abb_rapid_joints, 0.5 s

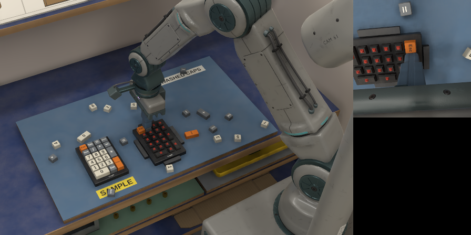R joints -25 35 -6 110 6 34 107, 512 164 54, 2 1 -100, 100 -3 2, 0. Torso joints 517. Camera -366 642 1104, 58 -38 -72, -52 -85 3
MoveAbsJ [-24.5,34.5,-5.8,110.3,5.8,34.5,106.8], vmax, fine, tool0;
g_MoveTo 0.0;
Set_torso [516.9];

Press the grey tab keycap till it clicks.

MoveAbsJ [-25.6,33.9,-4.5,108.6,3.9,37.6,109.6], vmax, fine, tool0;
g_MoveTo 0.5;
Set_torso [515.5];
